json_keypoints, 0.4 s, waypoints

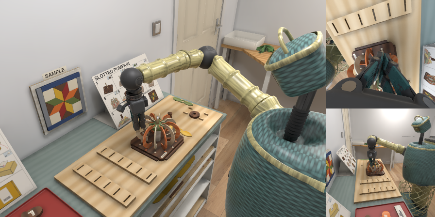R 615 66 152, -4 -9 -99, 85 -53 1, 3. Camera 38 721 803, 48 -69 -54, -82 -58 2
{"arm": {"points": [619.8, 77.3, 271.5, 605.0, 72.3, 151.9, 624.9, 60.0, 152.3]}}

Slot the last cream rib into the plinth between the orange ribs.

{"arm": {"points": [620.3, 75.5, 265.9, 605.3, 68.6, 146.7, 622.6, 58.6, 146.7]}}
